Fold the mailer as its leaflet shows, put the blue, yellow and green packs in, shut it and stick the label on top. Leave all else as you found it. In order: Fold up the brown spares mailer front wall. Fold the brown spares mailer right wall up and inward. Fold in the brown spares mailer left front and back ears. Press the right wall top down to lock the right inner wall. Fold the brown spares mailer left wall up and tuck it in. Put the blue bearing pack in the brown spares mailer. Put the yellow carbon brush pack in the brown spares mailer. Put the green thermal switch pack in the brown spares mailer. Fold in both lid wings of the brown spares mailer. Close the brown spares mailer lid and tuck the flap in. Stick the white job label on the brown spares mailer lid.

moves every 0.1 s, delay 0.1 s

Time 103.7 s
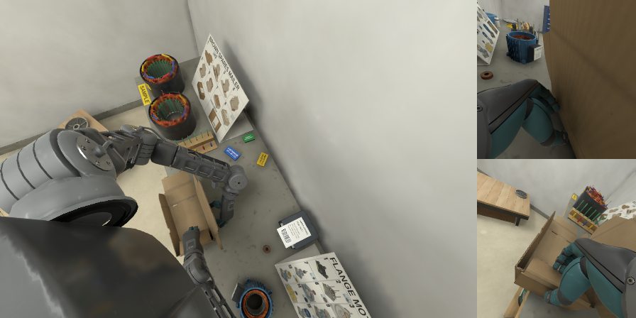C568 R452715246501600495467505594044t515517625i521575625m504576626r488576622e516643158 L468716275433574492470482594041t515481624i521426626m504425625r488424622e422631315 E555569

R498501498498508499500m500501500r500502500 Li501498500
R496500497497512499500t499497500i500504501m500505501r500504500 Li501498500
R495500497496514499500t500498500i500502501m500503501r500502500
R496499498494515499500t500494500i500505500m499508500r500505500e480500499
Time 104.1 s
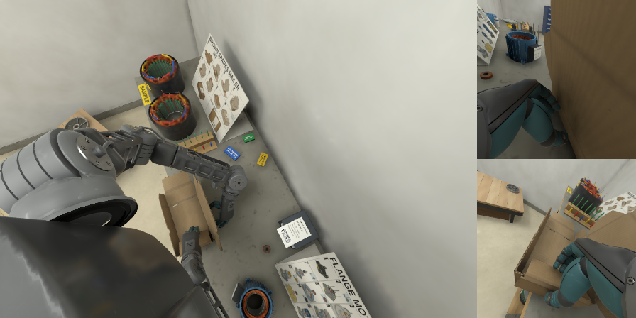C568 R451715245501600492478508597049t514515624i521579626m504579625r488579622e512644157 L468716274433573492470482594042t515481624i522424626m504425625r488424622e422631315 E555569

R496498499493516499500t501499500i500501500m499503500r500501500
R496497499492517499500t501494501i500506500m500509500r500506500 Li499501500
R495496499491517499500t501499500i500501500m500503500r500501500
R495496501490517500500t500493500i500507500m500505500r500508500
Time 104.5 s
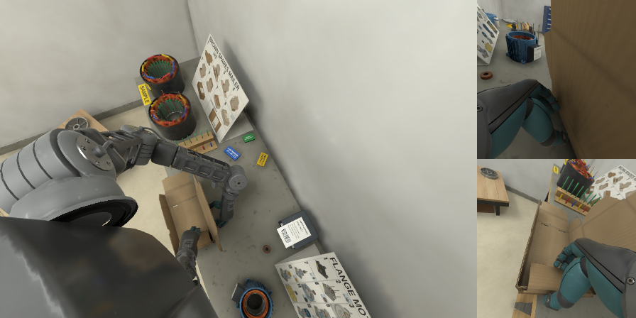C568 R450714245499598482501518598061t515510625i521584626m504587625r488585622e503644156 L468716274433573492470482594042t515481624i521424626m504425625r488424622e422631315 E555569

R495495502490516501500t500498500i500502500m500499500r500504500
R495495502491517501500t500493500i500507500m500504500r500510499
R495495501493517501500t500498500i500502500m501500500r500504499
R494496501495517501500t500494500i500507500m500506500r500509499
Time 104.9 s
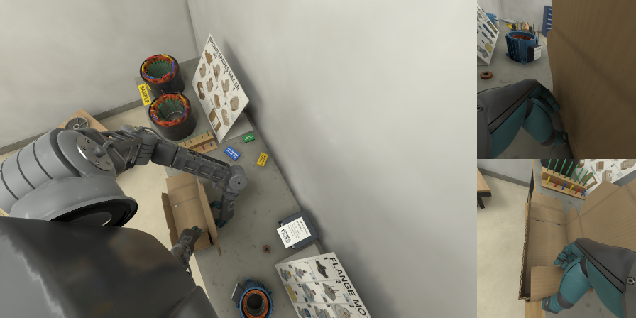C568 R447712245492595470524531592070t515504624i521589626m504590625r488593621e493643159 L468716274433573492470482594042t515481624i521425626m504425625r488424622e423631315 E555569

R495497501497517501500t500498500i500502500m500503500r500500501
R494497501499518500500t500493500i500507500m500509500r500503501
R494498500501518499500m500505500r500501501e486497500
R493499501503518498500m500503500r500503500
